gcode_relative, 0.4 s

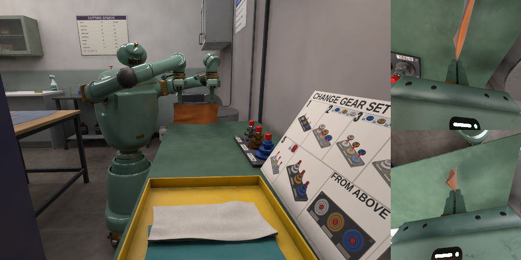R 451 84 172, 1 0 -100, -70 71 -1, 2. L 573 210 171, 0 1 -100, -71 71 1, 2. Base. Camera 1299 -706 322, -66 71 -26, 73 68 -1

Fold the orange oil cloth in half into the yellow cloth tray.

T1 G91 G1 X0.0 Y0.0 Z0.0 A0.0 B0.0 C0.0 S3.9
T2 G91 G1 X0.0 Y0.0 Z0.0 A0.0 B0.0 C0.0 S0.0
M100 (base) 3.9 -4.0 0.0
